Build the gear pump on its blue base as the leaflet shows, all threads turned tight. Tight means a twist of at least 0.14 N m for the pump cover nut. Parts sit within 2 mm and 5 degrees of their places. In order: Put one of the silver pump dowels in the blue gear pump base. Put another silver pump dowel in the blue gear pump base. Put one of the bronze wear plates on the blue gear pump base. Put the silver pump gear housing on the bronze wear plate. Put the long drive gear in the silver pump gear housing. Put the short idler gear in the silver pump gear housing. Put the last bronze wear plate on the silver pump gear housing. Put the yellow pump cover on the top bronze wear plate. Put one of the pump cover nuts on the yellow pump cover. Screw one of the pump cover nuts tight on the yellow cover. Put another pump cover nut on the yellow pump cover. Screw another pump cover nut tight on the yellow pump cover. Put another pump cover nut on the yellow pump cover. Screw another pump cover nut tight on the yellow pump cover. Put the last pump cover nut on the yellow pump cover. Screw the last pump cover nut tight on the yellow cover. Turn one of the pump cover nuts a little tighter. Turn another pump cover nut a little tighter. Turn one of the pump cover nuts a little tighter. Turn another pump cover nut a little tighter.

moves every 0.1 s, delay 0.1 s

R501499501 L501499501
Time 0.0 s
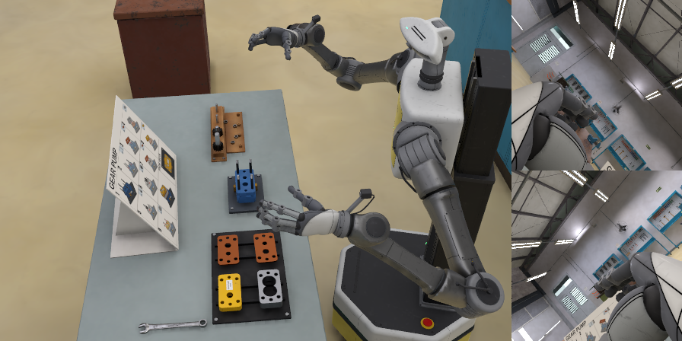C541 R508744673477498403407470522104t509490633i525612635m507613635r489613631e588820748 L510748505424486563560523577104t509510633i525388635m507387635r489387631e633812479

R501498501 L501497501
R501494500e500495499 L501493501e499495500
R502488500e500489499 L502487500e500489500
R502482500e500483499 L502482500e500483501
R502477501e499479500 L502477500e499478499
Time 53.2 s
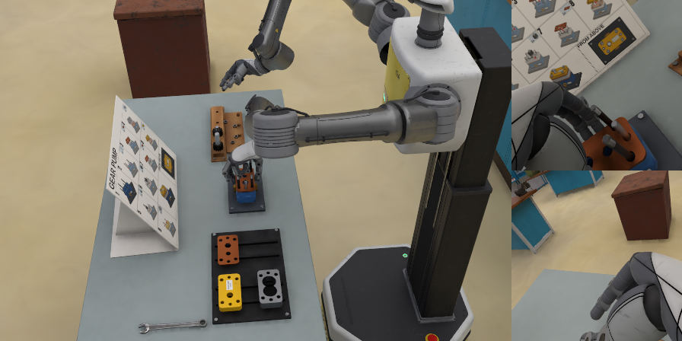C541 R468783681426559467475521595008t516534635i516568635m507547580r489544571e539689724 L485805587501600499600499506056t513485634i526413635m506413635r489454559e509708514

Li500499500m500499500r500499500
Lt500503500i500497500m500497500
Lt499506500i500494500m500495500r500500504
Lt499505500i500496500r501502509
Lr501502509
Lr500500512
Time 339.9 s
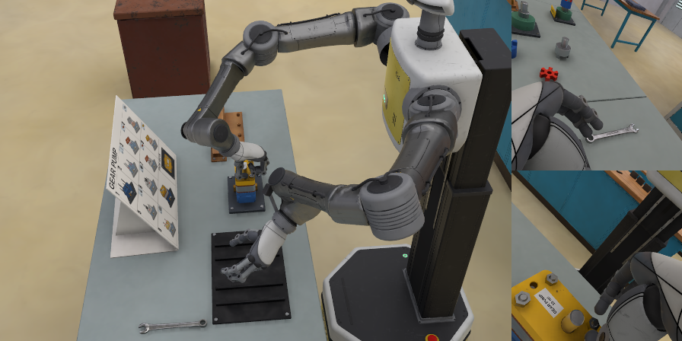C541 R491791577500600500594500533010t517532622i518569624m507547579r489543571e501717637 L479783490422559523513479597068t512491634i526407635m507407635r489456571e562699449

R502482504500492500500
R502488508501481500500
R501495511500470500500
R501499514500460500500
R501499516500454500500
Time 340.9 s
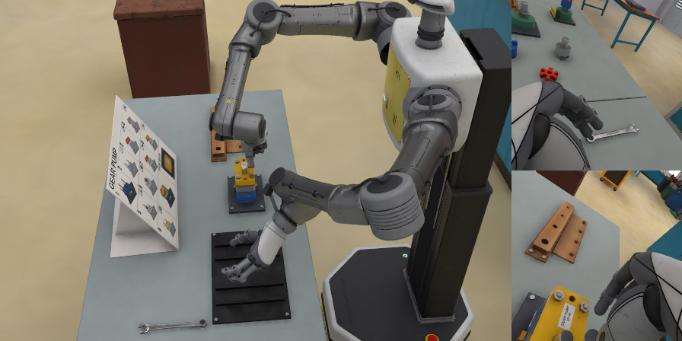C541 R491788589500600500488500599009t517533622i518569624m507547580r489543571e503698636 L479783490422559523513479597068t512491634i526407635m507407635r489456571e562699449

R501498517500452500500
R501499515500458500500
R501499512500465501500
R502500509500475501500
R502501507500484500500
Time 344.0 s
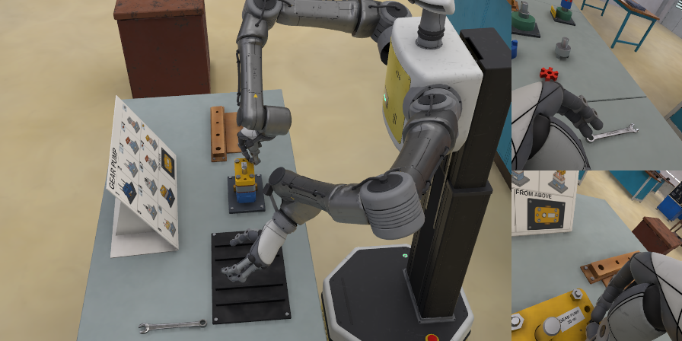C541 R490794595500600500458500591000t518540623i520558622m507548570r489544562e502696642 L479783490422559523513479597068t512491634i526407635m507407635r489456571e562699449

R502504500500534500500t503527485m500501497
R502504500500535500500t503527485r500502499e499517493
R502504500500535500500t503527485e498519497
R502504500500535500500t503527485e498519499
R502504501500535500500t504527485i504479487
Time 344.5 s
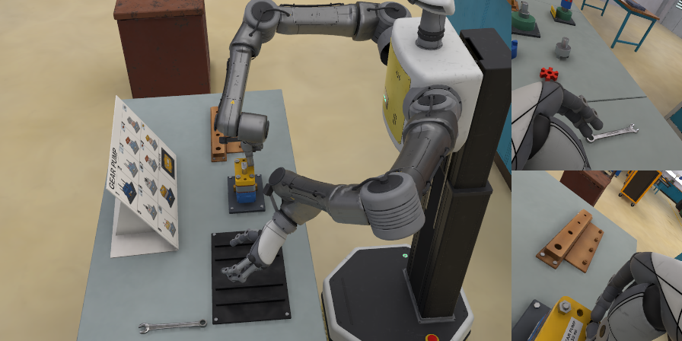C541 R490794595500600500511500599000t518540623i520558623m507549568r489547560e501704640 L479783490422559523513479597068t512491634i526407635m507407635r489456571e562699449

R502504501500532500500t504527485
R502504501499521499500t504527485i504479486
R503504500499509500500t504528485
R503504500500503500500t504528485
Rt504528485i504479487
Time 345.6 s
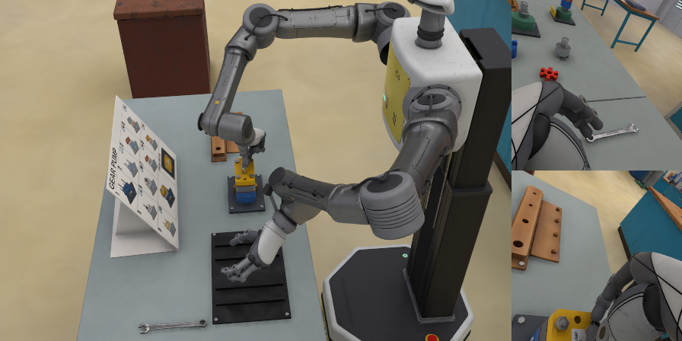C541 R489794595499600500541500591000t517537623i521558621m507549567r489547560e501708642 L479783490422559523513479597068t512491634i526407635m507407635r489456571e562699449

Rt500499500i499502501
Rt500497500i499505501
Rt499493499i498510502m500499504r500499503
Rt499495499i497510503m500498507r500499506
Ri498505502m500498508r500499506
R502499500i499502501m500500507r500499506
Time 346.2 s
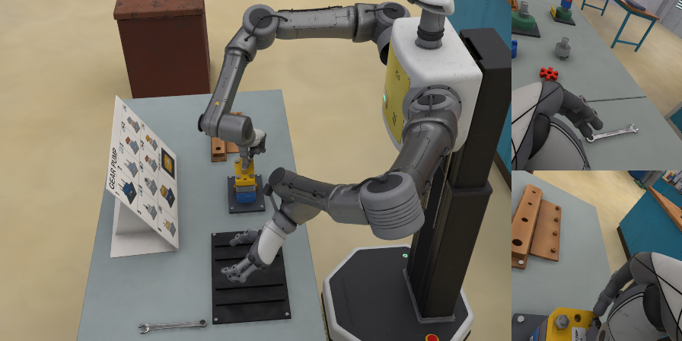C541 R490795595500600500541500591006t517535622i519567622m507547573r489545565e501708642 L479783490422559523513479597068t512491634i526407635m507407635r489456571e562699449

R501493500m500501506r500498505
R501486500500499500500t499495501
R501481499499496500500r500499502
R500481498500491500500t499495501m500500501
R498487495500479500500t500501500
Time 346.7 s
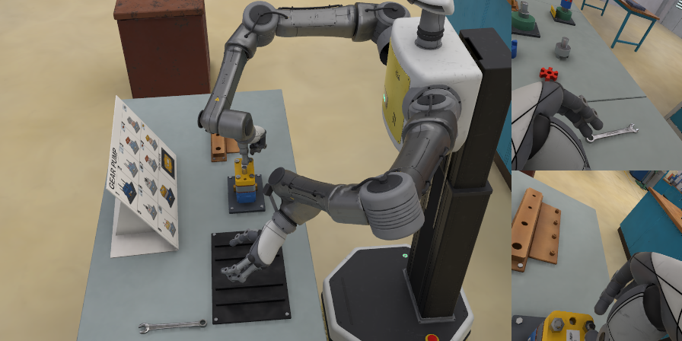C541 R490789594500600500536500593012t516530623i518569624m507547579r489543571e501704642 L479783490422559523513479597068t512491634i526407635m507407635r489456571e562699449

R496495491500468500500
R495499487500458500500
R495499485500451500500
R495498484500448501500t500501500
R494499485500449501500
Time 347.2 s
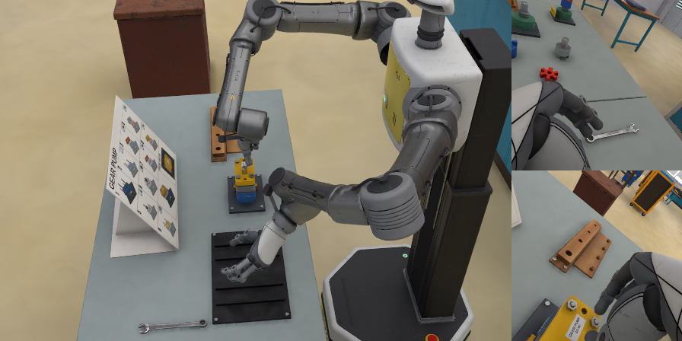C541 R486788587501600500463500593010t517532622i518569624m507547580r489543571e503695636 L479783490422559523513479597068t512491634i526407635m507407635r489456571e562699449

R494499486500449501500
R494499486499450500500
R495498487499455500500
R496499489499462501500
R497500493499473501500
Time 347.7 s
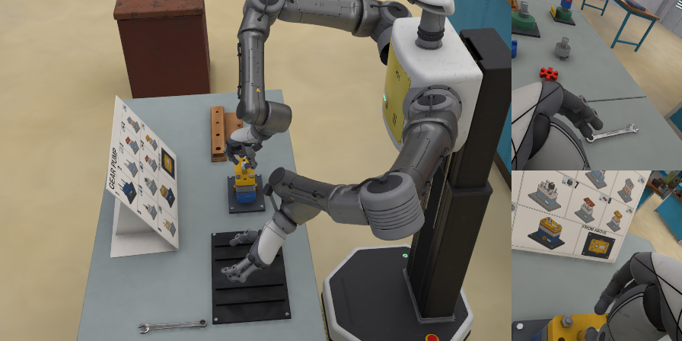C541 R483788580500600501407500536010t517532623i518569624m507547580r489543571e504688641 L479783490422559523513479597068t512491634i526407635m507407635r489456571e562699449

R499502496499482500500
R500502498499491500500
hold
hold
hold
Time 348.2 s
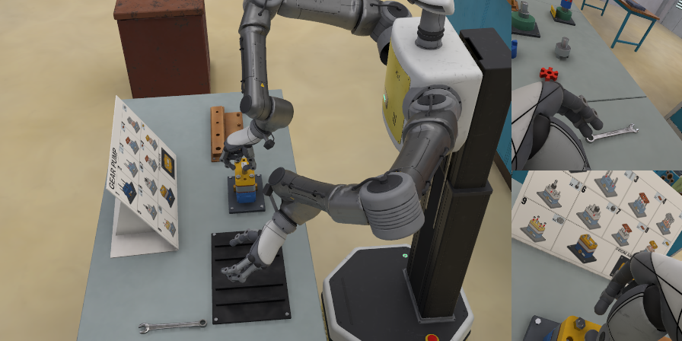C541 R482789578500600500402500519010t517532623i518569624m507547580r489543571e504688644 L479783490422559523513479597068t512491634i526407635m507407635r489456571e562699449

R499506498500499500500
R497512495
R498515495500499500500
R500513498t500502500i500498500
R501508501t501506500i500495500
hold
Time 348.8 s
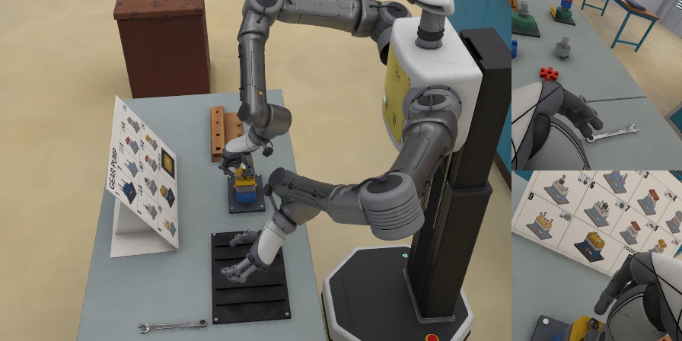C541 R481795576500600501402500518008t517533622i518568624m507547580r489543571e503692641 L479783490422559523513479597068t512491634i526407635m507407635r489456571e562699449

Rt501505500i501495500
Rt501505500i501495500
Rt501505500i500495500
Rt501505500i500495500
Rt500501500i500494500
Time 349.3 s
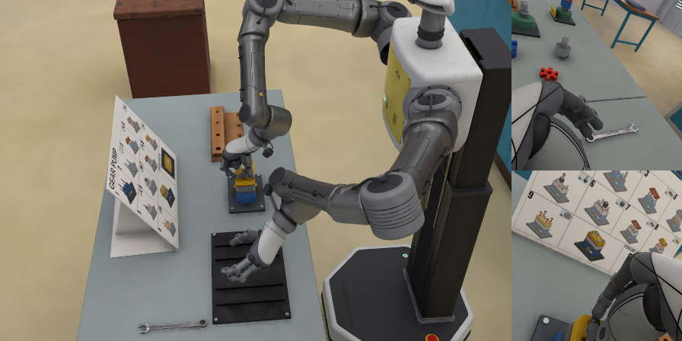C541 R481794577500600500402500518000t518540623i519562624m507547580r489543571e503692641 L479783490422559523513479597068t512491634i526407635m507407635r489456571e562699449

Rt501505498i501495497
Rt502515494i503485492m500500497r500500498
Rt503525489i505478486r500500497
Rt503527487i505476484m500500496r500500497
Rt503526487m500500497r500500497
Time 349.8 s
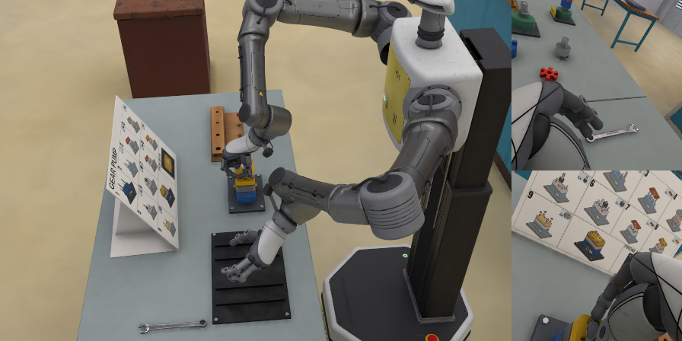C541 R481794577500600500402500518000t518541623i519561624m507548577r489543568e503692641 L479783490422559523513479597068t512491634i526407635m507407635r489456571e562699449

Rt503526487m500500497r500500497
Rt503526487m500500497r500500497
Rt503526487m500500497r500501497
R501502500499502500500t503526487m500500497r500501497
R501502500499513500500t503526487m500500497r500501497e501505488
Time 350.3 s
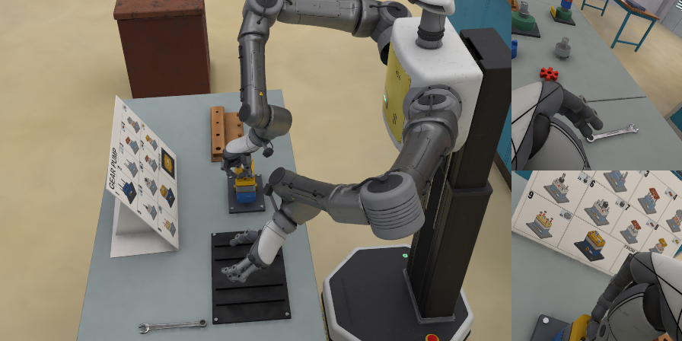C541 R481794577500600500402500519000t518541623i519561624m507548572r489544564e503692641 L479783490422559523513479597068t512491634i526407635m507407635r489456571e562699449

R501502500500526500500t503526487m500500497
R501502500501533500500t503526487m500500497r500501498
R501502500500534500500t503527487m500501498
R501502500500534500500t503527487m500501498r500501499
R501502500500535500500t503527486r500501499
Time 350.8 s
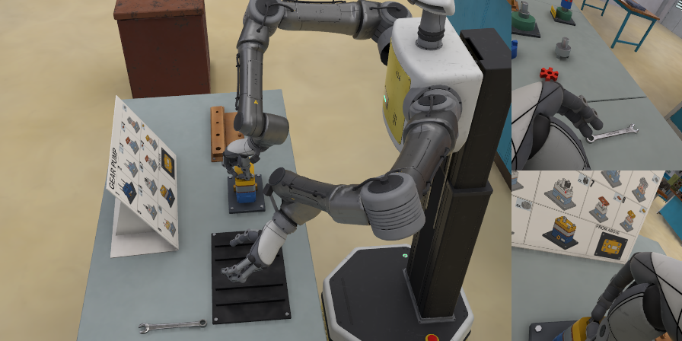C541 R481794577500600500425500566000t518540623i519561624m507548568r489546561e504697632 L479783490422559523513479597068t512491634i526407635m507407635r489456571e562699449

R501503500500535500500t503527486
R501503500500534500500t503527486
R501503500500534500500t503527486
R501503501500533500500t503527486
R501503501500522500500t503527486
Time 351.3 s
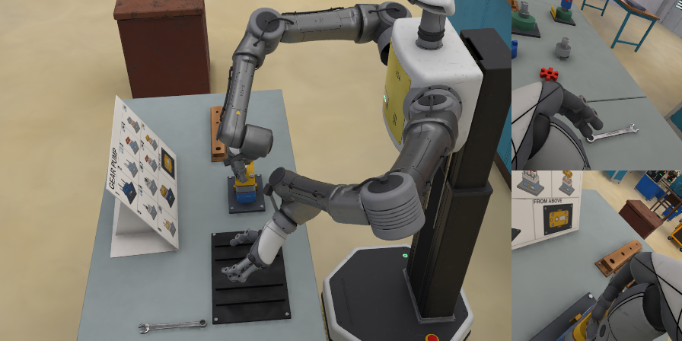C541 R481794576500600500475500597000t518540623i519561624m507549567r489546560e504706625 L479783490422559523513479597068t512491634i526407635m507407635r489456571e562699449

Rt503528486
R500503500t503528485
Rt504528485
Rt503522490i504481489
Rt501508497i501493497
Rt500499500i501500500
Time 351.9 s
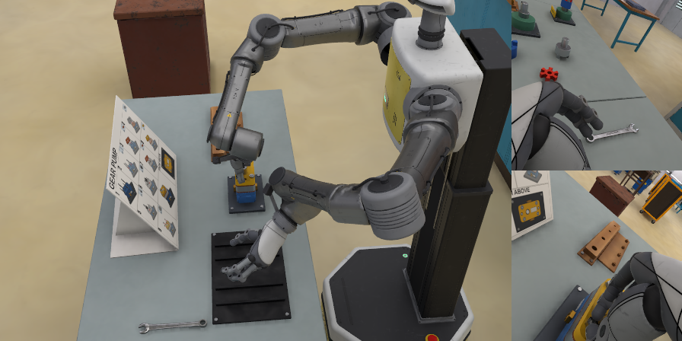C541 R481794576500600500482500598000t518539623i519561624m507549567r489546560e504707625 L479783490422559523513479597068t512491634i526407635m507407635r489456571e562700449

Ri500501500
Rt500498500
Ri500501500
Rt500497500i500502500m500499502r500499502
Rt499495500i499505500m500499506r500498505
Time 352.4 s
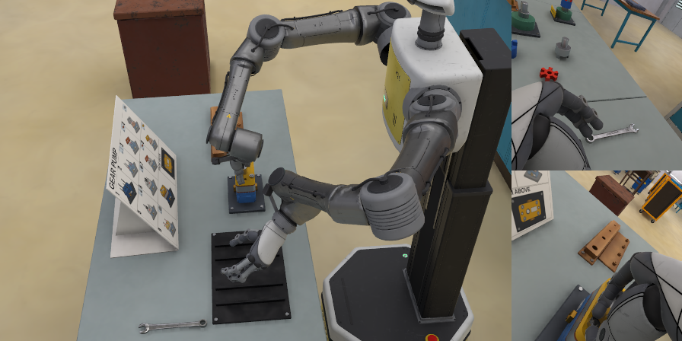C541 R481795576500600500483500599004t517536623i519565624m507548569r489546561e504708624 L479783490422559523513479597068t512491634i526407635m507407635r489456571e562699449

Rt499495500i499506500m500499506r500499506
Ri499504500m500500507r500499506
R501499502t500499500m500500506r500499506
R500493502m499500505
R500486502m499500504
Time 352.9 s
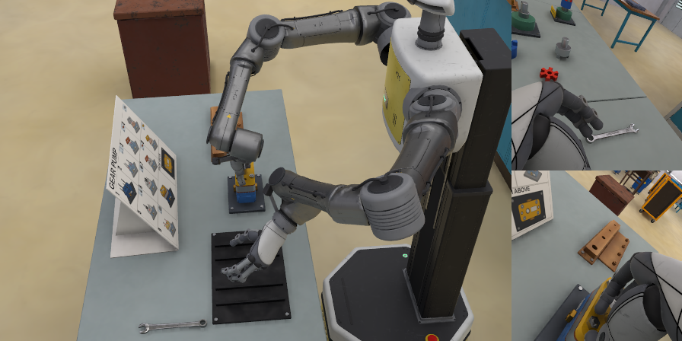C541 R481794576500600500483500599010t517532623i518570623m507547578r489544570e504707625 L479783490422559523513479597068t512491634i526407635m507407635r489456571e562699449

R501481505500498500500i500499500r500500501
R502482510500494500500m500500501r500500501
R502488520500487500500
R501495530500480500500
R501499535500477500500
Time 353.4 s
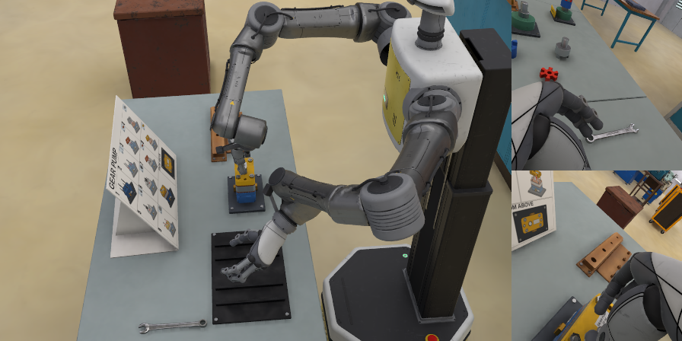C541 R482788583500600500466500594010t517532623i518569624m507547580r489544571e503699634 L479783490422559523513479597068t512491634i526407635m507407635r489456571e562699449

R501499534500478500500
R502500527500482500500
R502502518500488500500
R501502509501494500500
hold
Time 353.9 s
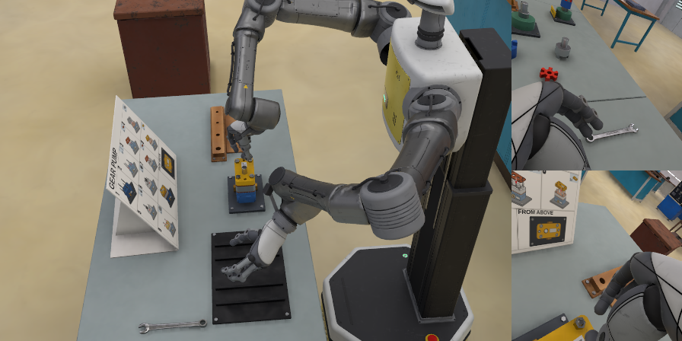C541 R482788595500600500442500581010t517532623i518569624m507547580r489544571e503693646 L479783490422559523513479597068t512491634i526407635m507407635r489456571e562699449

hold
hold
R500499501499494500500
R499500501499487500500
R498500500500479500500
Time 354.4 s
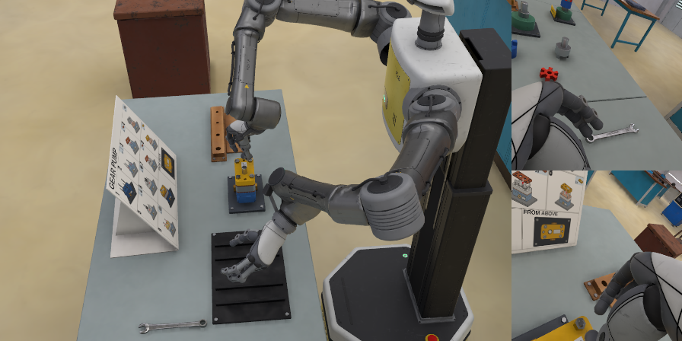C541 R481789595500600500432500573010t517532623i518569624m507547580r489544571e503693648 L479783490422559523513479597068t512491634i526407635m507407635r489456571e562699449

R497500499500474500500
R497500499500474500500
R497502500500478500500
R499506501500487500500
R500510501499494500500
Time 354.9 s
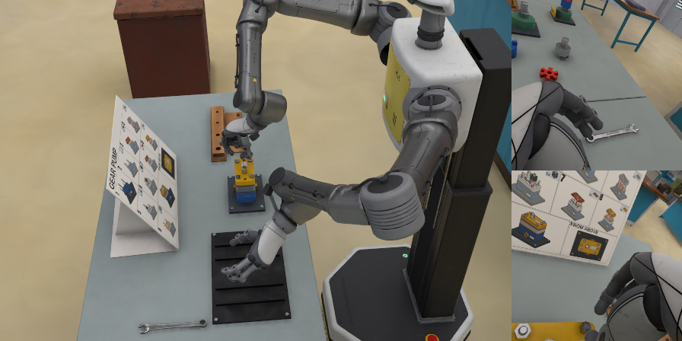C541 R480790594500600501411500545010t517532623i518569624m507547580r489544571e503690653 L479783490422559523513479597068t512491634i526407635m507407635r489456571e562699449

R501513501
R501512501t500502500i500499500
R501507501t501506500i500495500
hold
Rt501505500i501495500
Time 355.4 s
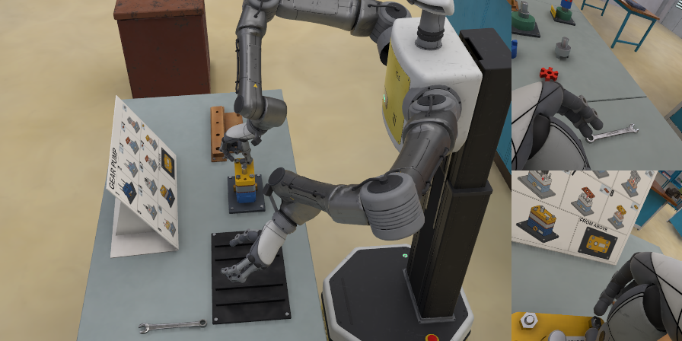C541 R480795594500600500410500544003t517537623i519565624m507547580r489544571e503693653 L479783490422559523513479597068t512491634i526407635m507407635r489456571e562699449

Rt501505500i501495500
Rt501505500i500495500
Rt501505500i499500500
Rt500502499i500499499
Rt501510496i502489495m500500498r500500498
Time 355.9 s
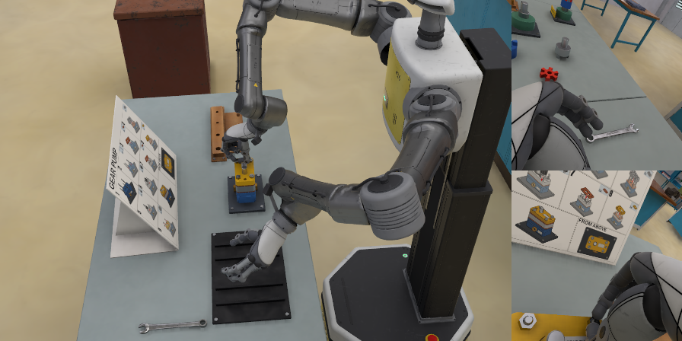C541 R480795594500600500410500544000t518541623i519563624m507547580r489544571e503693653 L479783490422559523513479597068t512491634i526407635m507407635r489456571e562699449

Rt502519491i504480489m500500496r500500497
Rt503526487i505475485r500500497
Rt503525487m500500497r500500497
Rt503525487m500500497r500500497
Rt503525487m500500497r500500497
R501501500500502500500t503525487m500500497r500500497
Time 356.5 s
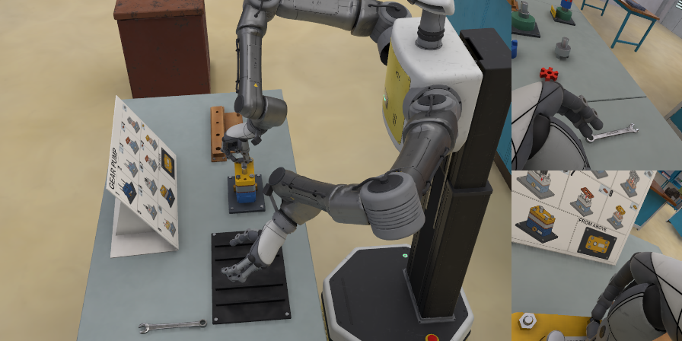C541 R480794594500600500410500544000t518541622i519562624m507548575r489544566e503693653 L479783490422559523513479597068t512491634i526407635m507407635r489456571e562699449

R501501500500513500500t503525487m500500497r500501497
R501501500500525500500t503525487m500500497r500501497
R501501500500532500500t503526488m500500497
R501501500500533500500t503526487m500500497r500501498
R502502500500533500500t503526487m500501498
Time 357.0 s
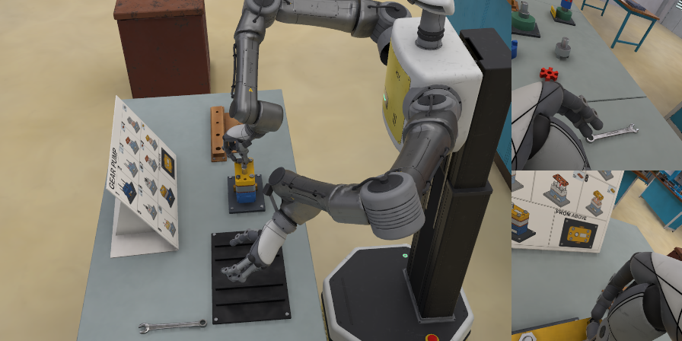C541 R480794594500600500431500572000t518540623i520562624m507548570r489545562e502698646 L479783490422559523513479597068t512491634i526407635m507407635r489456571e562699449

R502502501500531500500t503526487m500501498r500501499
R502502501500520500500t503526487r500501499
R502502501500509500500t503527487
Rt504527486
Rt504527486
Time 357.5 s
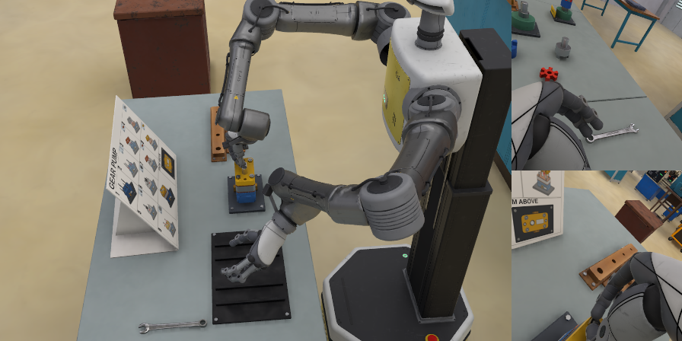C541 R480794594500600500459500591000t518539623i520562624m507549567r489546560e501702643 L479783490422559523513479597068t512491634i526407635m507407635r489456571e562699449

Rt503521491i503481489
Rt501507498i501493497
Rt500499500i501500500
Ri501501500
Rt500499500i500501500
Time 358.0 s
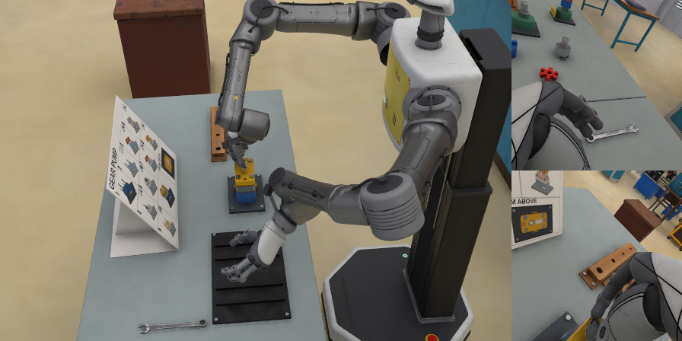C541 R480794594500600500460500591002t518538623i520563624m507549567r489546560e501702643 L479783490422559523513479597068t512491634i526407635m507407635r489456571e562699449

Rt500498500i500501500m500500501r500500501
Rt500497500i499503500m500499504r500499503
Rt499494500i498506500m500498507r500499506
Rt499495499i498505500m500498508r500499506
Rm500500507r500499506
Rt499495500m500501505r500499505
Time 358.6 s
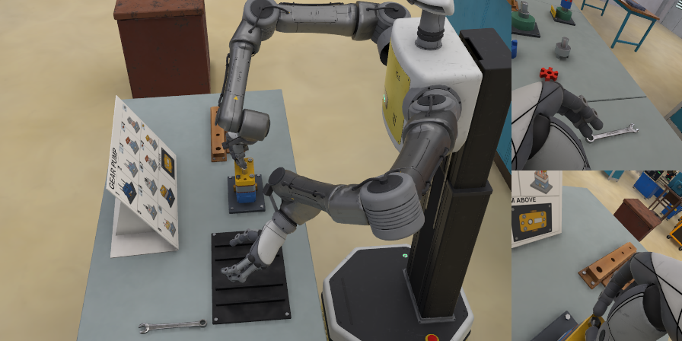C541 R480795594500600500460500592006t517535621i519568623m507546576r489545567e501702643 L479783490422559523513479597068t512491634i526407635m507407635r489456571e562699449

Rr500499504
R502499500t499494501m500501503
R503493500
R504485500t499494501
R506482500i500499500
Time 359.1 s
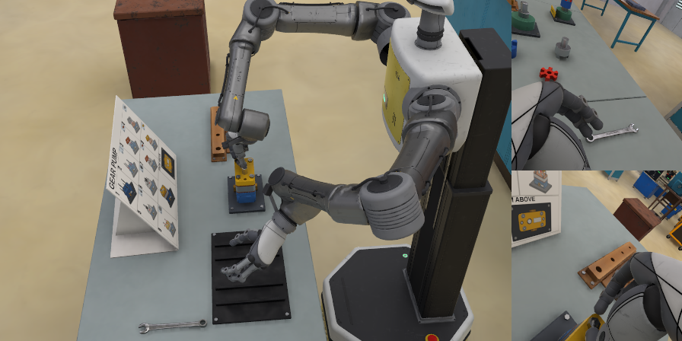C541 R480794595500600500460500592008t517534622i518570624m507547580r489544571e501700644 L479783490422559523513479597068t512491634i526407635m507407635r489456571e562699449

R509484501
R507490502t500502500
hold
Rt501503500
hold
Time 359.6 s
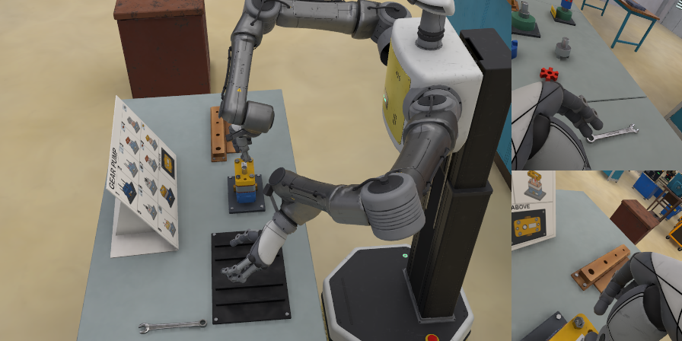C541 R482788594500600500460500592011t516531622i518569624m507547580r489544571e502697645 L479783490422559523513479597068t512491634i526407635m507407635r489456571e562699449

R502499500500501500500
R505498495500505500500
R509497488500511500500
R514497480500518500500
R519498474500522500500e505507464
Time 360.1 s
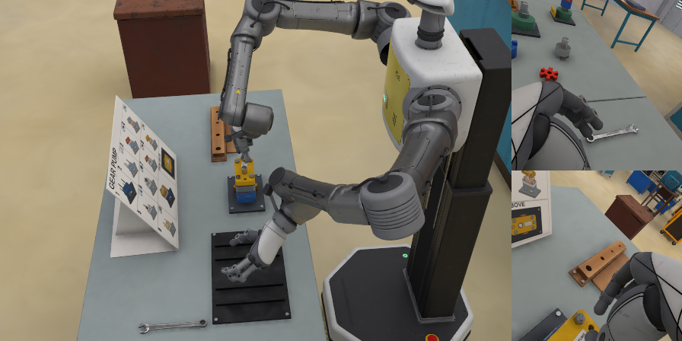C541 R485787589500600500474500596010t517532622i518569624m507547580r489544571e502700639 L479783490422559523513479597068t512491634i526407635m507407635r489456571e562699449

R520500471500524500500e508503460
R519500472500523500500
R515501479500519500500
R511502487500513500500
R506502495499506500500
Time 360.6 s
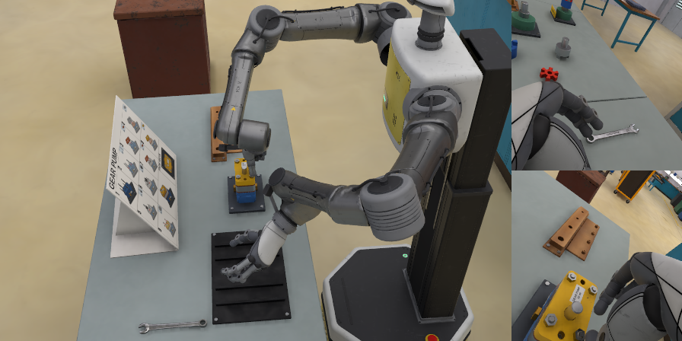C541 R492788577500600501508499600010t517532622i518569624m507547580r489544571e504703625 L479783490422559523513479597068t512491634i526407635m507407635r489456571e562699449

R503501499
hold
hold
R496505503500497500500
R493512504500494500500
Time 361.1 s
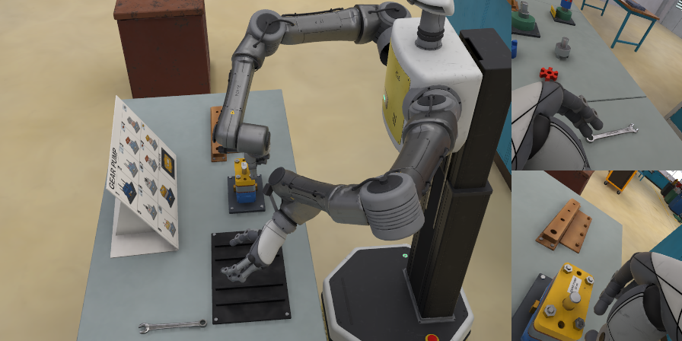C541 R493789576500600500510500599010t517532622i518569624m507547580r489544571e504704624 L479783490422559523513479597068t512491634i526407635m507407635r489456571e562699449

R494516504500494500500
R498514502t500502500i500498500
R501508501t501505500i500495500
Rt501505500i500495500
Rt501505500i500495500
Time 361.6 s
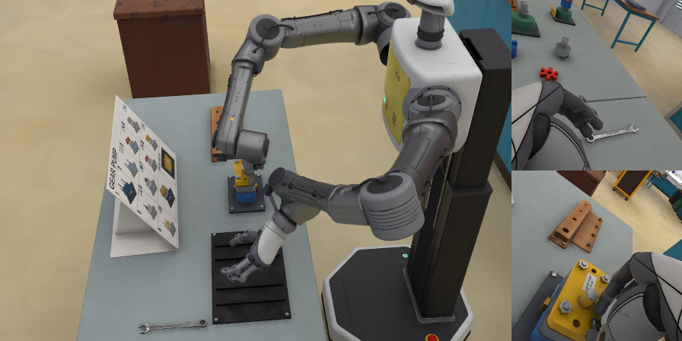C541 R491795577500600500504500600005t517535622i519566624m507547580r489544571e504707624 L479783490422559523513479597068t512491634i526407635m507407635r489456571e562699449

Rt501505500i500495500
R500501501t501505500i501495500
Rt501505500i501495500
Rt500502500i500497500
Rt501510496i501490495m500499498r500500499
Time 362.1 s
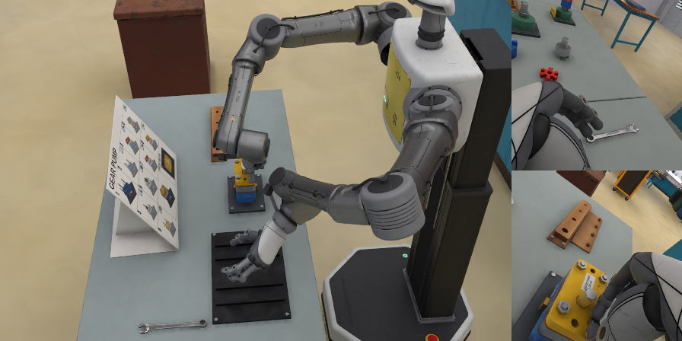C541 R491794577500600500504500600000t518540623i519561625m507548581r489544571e504707624 L479783490422559523513479597068t512491634i526407635m507407635r489456571e562699449

Rt502519491i503481489m500500496r500500497
Rt503526487i505476484m500500496
Rt503526488i505476484m500500497r500500497
Rt503525488m500500497r500500497
Rt503525488m500500497r500500497
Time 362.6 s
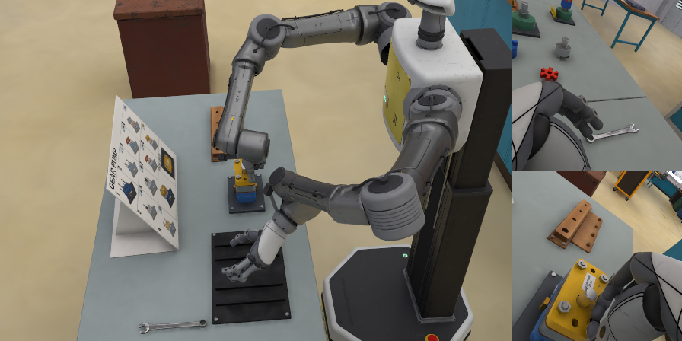C541 R491794577500600500504500600000t518541622i520560624m507548575r489544566e504707624 L479783490422559523513479597068t512491634i526407635m507407635r489456571e562700449

R500502501500502500500t503525488m500500497r500500497
R500502501500513500500t503525488m500500497r500501497
R501502501500525500500t503525488m500500497r500501497
R501502501500532500500t503525487m500500497r500501497
R501502500500533500500t503526487m500500497
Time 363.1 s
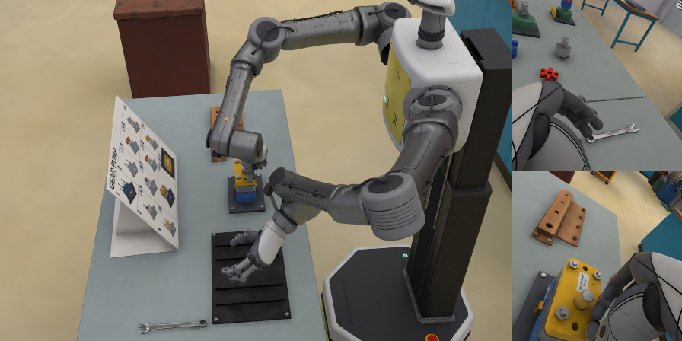C541 R491794577499600500537500593000t518540623i520561624m507548570r489545562e504711625 L479783490422559523513479597068t512491634i526407635m507407635r489456571e562699449

R501502501500534500500t503526487m500501497r500501498
R501502501499532499500t503527487
R502502500499521499500t504527486r499501499
Rt504528486
R503502499500502500500t504528486i504476485
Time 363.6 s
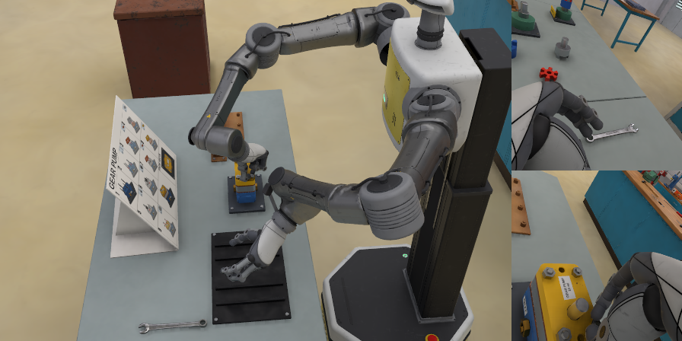C541 R490794577500600500567500574000t518538623i520561624m507549568r489546560e503716628 L479783490422559523513479597068t512491634i526407635m507407635r489456571e562699449

Rt504528486
Rt503522490i503482489
Rt501508497i501493497
Rt500499500i501500500
R503502499i501501500
Rt500499500
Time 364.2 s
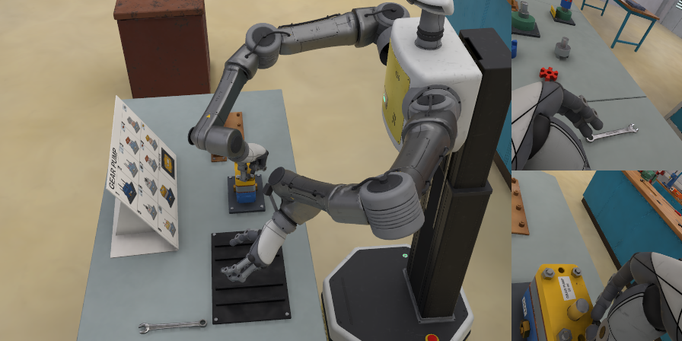C541 R491794577500600500567500574001t517538623i521561624m507549568r488546560e503716628 L479783490422559523513479597068t512491634i526407635m507407635r489456571e562699449

Rt500498500i499502500m500499502r500499502
Rt499496500i499504500m500499505r500498505
Rt499495500i499507500m500499506r501499506
Ri498505500m500500507r501499506
Rt500498500m499500506r500499506
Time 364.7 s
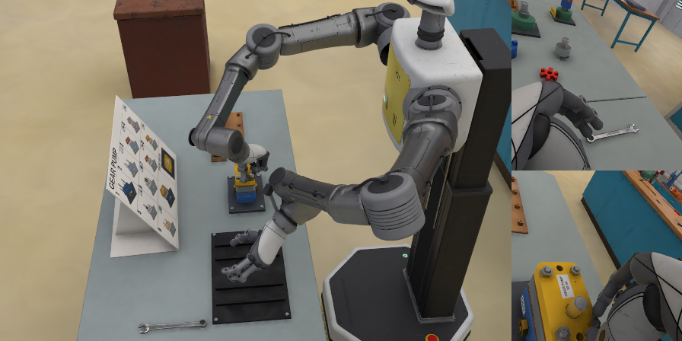C541 R491795576500600500567500574009t517533622i519568623m507547574r489545566e503716628 L479783490422559523513479597068t512491634i526407635m507407635r489456571e562699449

R501499501m499500505
R501493501m500500503
R501487500m500500502r500500501
R503483497
R506485495m500500501
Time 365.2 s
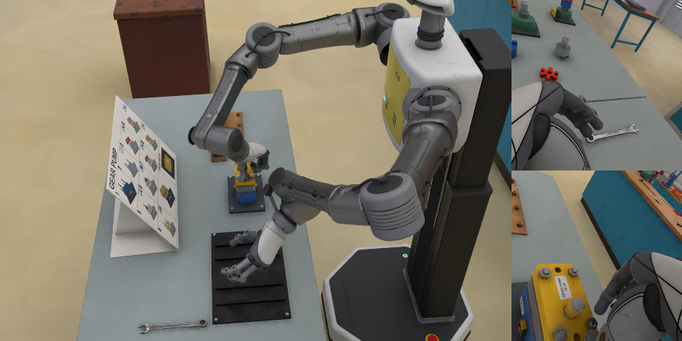C541 R491791576500600500567500574010t517532622i518569624m507547580r489544571e503714628 L479783490422559523513479597068t512491634i526407635m507407635r489456571e562699449

R505490496
hold
R501499501
hold
R501499503500499500500
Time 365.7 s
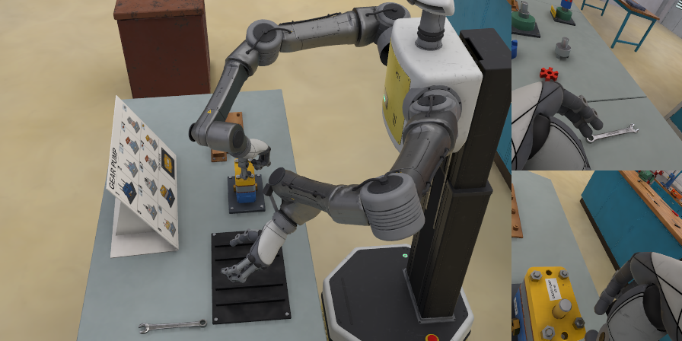C541 R492788574500600500567500574010t517532622i518569624m507547580r489544571e503713627 L479783490422559523513479597068t512491634i526407635m507407635r489456571e562699449

R501497508500495500500
R501496514500489500500e500485504
R500497523500481500500e499477507
R500498531500476500500e498477514
R500498534500474500500
